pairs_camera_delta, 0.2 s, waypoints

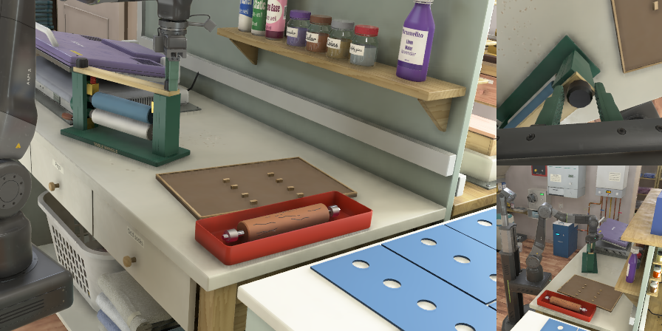R -186 -199 1548, -8 93 35, 29 36 -89, 40. Camera 570, 7 -93 -35

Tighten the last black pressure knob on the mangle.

position x=+0 y=+0 z=+0 rotation rx=+0.0 ry=+0.1 rz=+0.0 grip=-40
